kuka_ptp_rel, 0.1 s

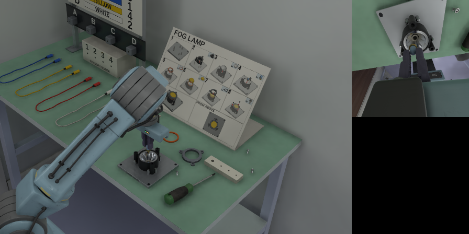R joints 31 42 56 110 -63 62 31, 530 52 890, 1 -3 -100, 1 -100 3, 10. Torso joints 460. Base. Camera -241 -696 1807, 62 51 -60, 66 -75 5

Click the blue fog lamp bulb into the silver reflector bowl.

PTP_REL {A1 0.05, A2 0.24, A3 -0.37, A4 0.61, A5 -0.34, A6 -0.90, A7 0.70}
GRIP(5.5)
